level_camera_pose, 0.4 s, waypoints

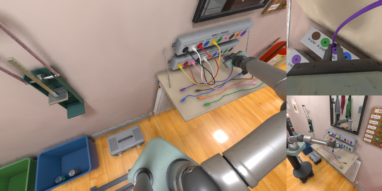R 602 521 639, 12 50 85, -71 65 -28, 12. Camera 1476, 0 85 52, 100 0 0
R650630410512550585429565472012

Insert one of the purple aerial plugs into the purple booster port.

R649630413512550585429565472000
